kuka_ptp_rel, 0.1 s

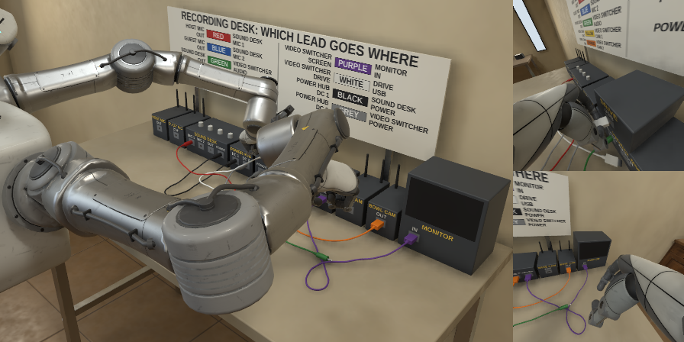R joints 125 119 -120 122 -105 56 -99, 500 -444 1092, 27 33 -91, 77 -64 0, 10, tips 17 32 122, 18 69 124, 7 47 80, -11 43 71. L joints 104 8 -107 45 -99 83 -36, 770 -45 969, 41 -9 -91, -22 -97 0, 2, tips 18 -38 122, 19 -64 123, 7 -47 73, -11 -43 65. Torso joints 700. Base. Camera -238 -936 1609, 65 60 -45, 68 -73 0

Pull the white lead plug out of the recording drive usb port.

R: GRIP(9.8)
L: PTP_REL {A1 0.07, A2 0.16, A3 -0.01, A4 0.52, A5 -0.01, A6 0.05, A7 0.34}
L: GRIP(0.0)
L: SET_middle({middle_x 0.0, middle_y 0.0, middle_z -1.0})
L: SET_ring({ring_x 0.0, ring_y -0.1, ring_z -1.0})
